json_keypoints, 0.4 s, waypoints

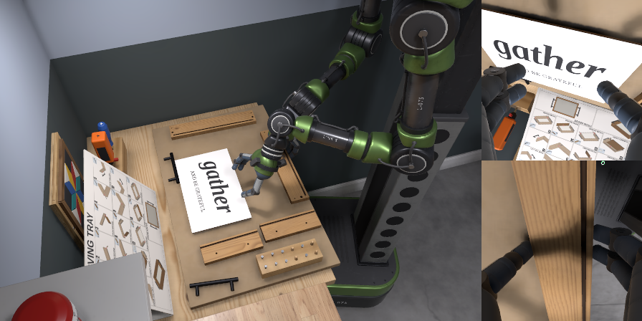R 323 38 886, 0 0 -100, -94 -34 0, 55, tips 0 -36 145, 12 37 147, -12 37 147. L 444 205 962, 58 -7 -81, -25 93 -27, 73, tips 0 46 145, 12 -44 146, -12 -45 147. Base. Camera 384 947 1951, 5 -64 -77, -100 -5 -3
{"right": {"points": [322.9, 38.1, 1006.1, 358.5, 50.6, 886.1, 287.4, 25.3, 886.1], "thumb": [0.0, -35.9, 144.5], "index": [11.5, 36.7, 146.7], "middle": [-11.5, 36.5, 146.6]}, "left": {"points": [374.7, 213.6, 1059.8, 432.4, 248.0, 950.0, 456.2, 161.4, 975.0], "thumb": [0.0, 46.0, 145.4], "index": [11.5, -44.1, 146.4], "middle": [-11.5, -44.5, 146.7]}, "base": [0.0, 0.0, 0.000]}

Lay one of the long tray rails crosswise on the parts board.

{"right": {"points": [322.5, 37.8, 1004.9, 365.7, 53.0, 885.1, 280.1, 22.5, 884.8], "thumb": [0.0, -46.4, 144.5], "index": [11.5, 46.5, 146.7], "middle": [-11.5, 46.3, 146.6]}, "left": {"points": [374.8, 213.7, 1059.8, 432.5, 248.1, 950.0, 456.3, 161.5, 975.0], "thumb": [0.0, 45.9, 145.5], "index": [11.5, -44.6, 146.9], "middle": [-11.5, -44.3, 146.7]}, "base": [0.0, 0.1, 0.000]}
